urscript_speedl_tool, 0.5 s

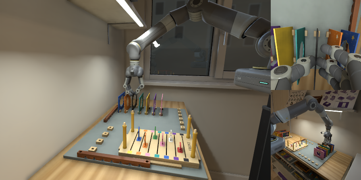R -5 219 949, 0 100 0, -98 0 20, 0, tips 0 -11 175, 30 18 178, 0 9 175, -30 18 178. Base. Camera 361, 0 21 98, 100 -1 0

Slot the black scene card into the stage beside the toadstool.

speedl(in_tool([0.092, 0.001, -0.038, 0.00, 0.00, 0.00]), a=5)
rq_move(255)
set_thumb([0.000, 0.000, 0.000])
set_index([0.000, 0.000, 0.000])
set_middle([0.000, 0.000, 0.000])
set_ring([0.000, 0.000, 0.000])
set_base([0.000, 0.000, 0.000])
